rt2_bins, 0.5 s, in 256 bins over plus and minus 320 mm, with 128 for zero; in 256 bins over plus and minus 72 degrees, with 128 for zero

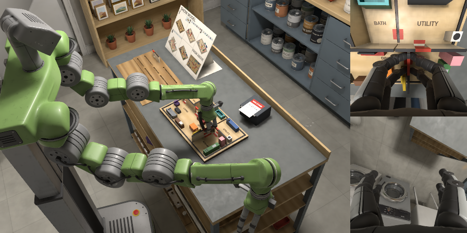R 623 -466 298, 0 0 -100, 76 64 0, 126, tips 18 -74 147, 18 74 147, -18 74 147, -18 -74 147. L 630 138 69, 0 0 -100, 31 -95 0, 3, tips 19 9 146, 18 -10 147, -18 -9 147, -18 10 146. Base. Camera 349 -935 1353, 8 68 -73, 97 -22 -10

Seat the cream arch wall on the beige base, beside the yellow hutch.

0 128 128 128 128 128 128 0 128 128 128 128 128 128 128 128 128 128 128 128 128 128 133 128 128 128 225 128 131 128 128 125 128 128 124 128 128 131 128 128 128 128
